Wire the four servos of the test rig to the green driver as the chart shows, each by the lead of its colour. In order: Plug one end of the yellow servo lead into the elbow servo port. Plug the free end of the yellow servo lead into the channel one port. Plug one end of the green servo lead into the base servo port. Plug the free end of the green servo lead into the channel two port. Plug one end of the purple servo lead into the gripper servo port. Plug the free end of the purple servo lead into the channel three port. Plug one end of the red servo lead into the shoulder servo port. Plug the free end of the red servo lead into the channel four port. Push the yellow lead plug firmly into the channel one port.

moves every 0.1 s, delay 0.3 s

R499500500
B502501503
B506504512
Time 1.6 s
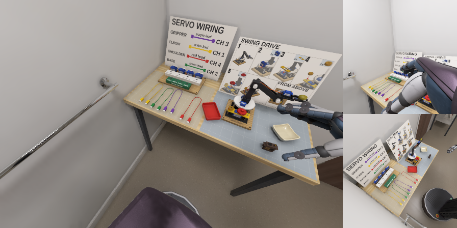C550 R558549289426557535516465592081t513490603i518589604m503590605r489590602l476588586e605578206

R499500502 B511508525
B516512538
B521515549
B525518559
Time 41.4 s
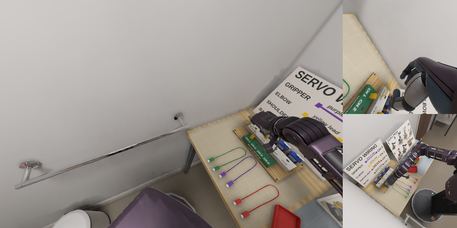C550 R589604327538591519462496593015t514520590i514559592m505536563r492533556l482533550e605571236

R487518481495499512500
R485519478493499515500
R483517478492499516500
R483514479492499516500
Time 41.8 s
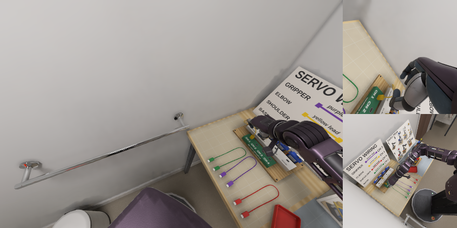C550 R586608324530594516462497592015t514520590i514559592m505536563r492533556l482533550e605573234

R483512481493499516500
R483513481493499517500
R483514482492499516500
R483518482492500516500
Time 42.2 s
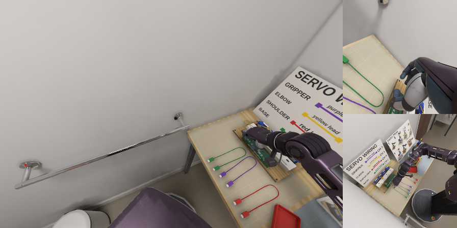C550 R579616315509599506461498592015t514520590i514559592m505536563r492533556l482533550e605576228

R483522484492500516500
R484526486493499515500
R485527488494499514500
R487523490495500511500
